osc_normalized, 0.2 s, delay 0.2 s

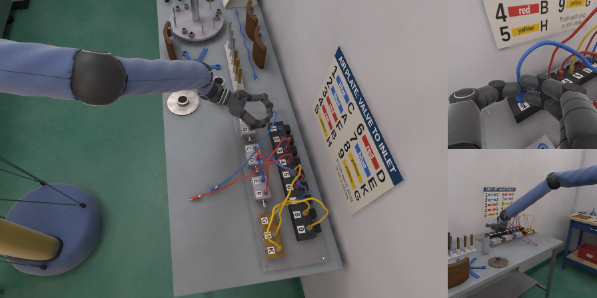R 390 -1213 131, -15 -94 -29, -96 21 -18, 1, tips 0 -15 159, 15 5 161, -15 13 161. Base. Camera -251 -1130 1041, 46 8 -88, 13 -99 -1

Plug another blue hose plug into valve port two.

[-0.113, -0.122, -0.100, -0.074, 0.055, 0.013, 1.00, 0.000, 0.000, 0.000, 0.000, 0.000, 0.000, 0.000, 0.000, 0.000, 0.000, 0.000, 0.002]
